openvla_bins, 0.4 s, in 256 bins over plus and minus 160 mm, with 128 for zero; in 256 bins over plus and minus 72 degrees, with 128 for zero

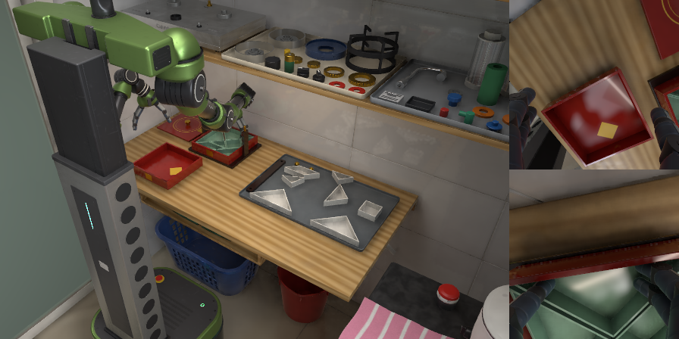R -94 -175 2175, 1 81 59, 76 38 -53, 90, tips 0 -54 145, 12 54 146, -12 53 147. L -440 -200 1988, 1 81 59, 94 -20 26, 126, tips 0 75 145, 12 -74 147, -12 -74 147. Base. Camera 1183, -1 -81 -59

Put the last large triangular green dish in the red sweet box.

128 112 116 128 128 128 186 128 128 128 128 128 128 128 128 128 128 128 128 128 128 128 255 128 128 128 128 128 128 128 128 128 128 128 128
